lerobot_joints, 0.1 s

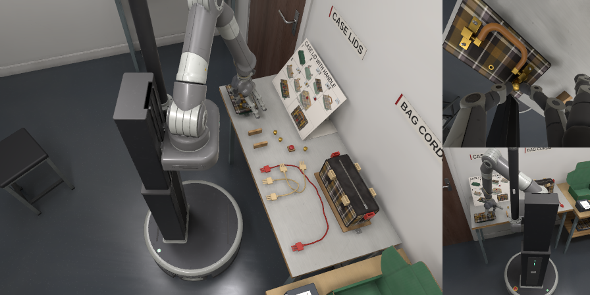R joints -81 47 -21 117 36 26 56, 273 408 895, 0 0 -100, 80 -60 0, 12, tips 0 -19 175, 30 116 164, 0 16 177, -30 116 164. Torso joints 900. Base. Camera 189 -691 2164, -1 54 -84, 100 1 -1
{"j1.pos": -80.8, "j2.pos": 47.0, "j3.pos": -20.9, "j4.pos": 117.5, "j5.pos": 35.9, "j6.pos": 26.4, "j7.pos": 56.2, "grip.pos": 8, "thumb_x.pos": 0.0, "thumb_y.pos": -19.0, "thumb_z.pos": 174.7, "index_x.pos": 30.3, "index_y.pos": 116.2, "index_z.pos": 163.8, "middle_x.pos": 0.0, "middle_y.pos": 16.3, "middle_z.pos": 176.9, "ring_x.pos": -30.3, "ring_y.pos": 116.1, "ring_z.pos": 164.1, "t1.pos": 900.1, "forward.pos": 0.0, "left.pos": 0.0, "turn_left.pos": 0.0}

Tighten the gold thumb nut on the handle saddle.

{"j1.pos": -84.1, "j2.pos": 47.8, "j3.pos": -24.6, "j4.pos": 117.5, "j5.pos": 40.5, "j6.pos": 28.5, "j7.pos": 64.8, "grip.pos": 0, "thumb_x.pos": 0.0, "thumb_y.pos": -5.2, "thumb_z.pos": 169.9, "index_x.pos": 30.3, "index_y.pos": 108.2, "index_z.pos": 169.3, "middle_x.pos": 0.0, "middle_y.pos": -3.7, "middle_z.pos": 167.7, "ring_x.pos": -30.3, "ring_y.pos": 108.2, "ring_z.pos": 169.5, "t1.pos": 900.0, "forward.pos": 0.0, "left.pos": 0.0, "turn_left.pos": 0.0}
